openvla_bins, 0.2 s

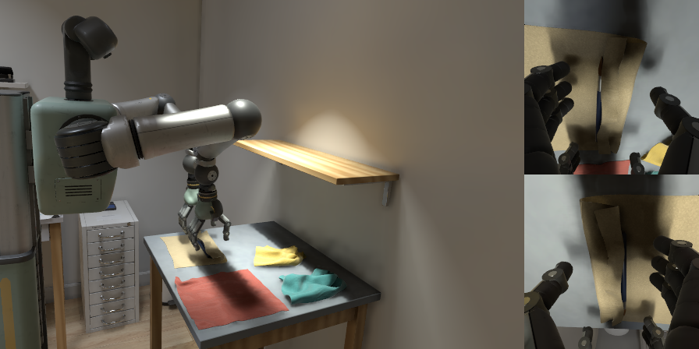R -172 219 1253, 2 96 29, -91 14 -40, 89, tips 0 -54 145, 23 52 147, 0 52 147, -23 52 147. L -232 187 1377, 5 97 24, 90 -14 40, 89, tips 0 54 145, 23 -52 147, 0 -53 147, -23 -52 147. Base. Camera 560, 7 -97 -22

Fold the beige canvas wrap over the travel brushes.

129 127 128 128 127 131 182 128 128 128 128 128 128 128 128 128 128 128 128 129 127 127 126 127 130 182 128 128 128 128 128 128 128 128 128 128 128 128 128 128 128
